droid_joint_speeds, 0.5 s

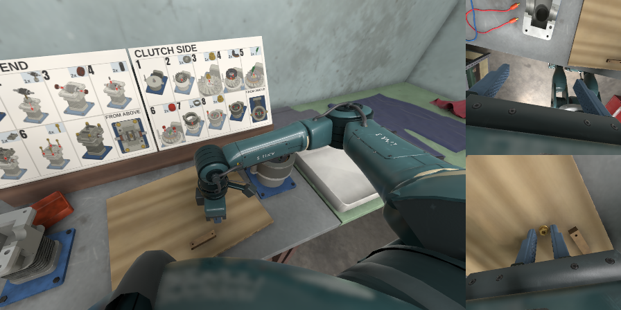R joints 75 32 -96 117 -108 84 12, 352 -82 833, 0 0 -100, -96 27 0, 24. L joints 129 78 -93 124 -63 114 -129, 299 330 1127, 0 0 -100, 0 -100 0, 110. Torso joints 379. Base. Camera 105 -30 1310, 66 -27 -70, -37 -93 0

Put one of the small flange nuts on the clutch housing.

[-0.01, 0.00, -0.01, -0.01, -0.01, -0.01, 0.00, 1.00, 0.00, 0.00, 0.00, 0.00, 0.00, 0.00, 0.00, 0.00, 0.000, 0.000, 0.000, 0.000]
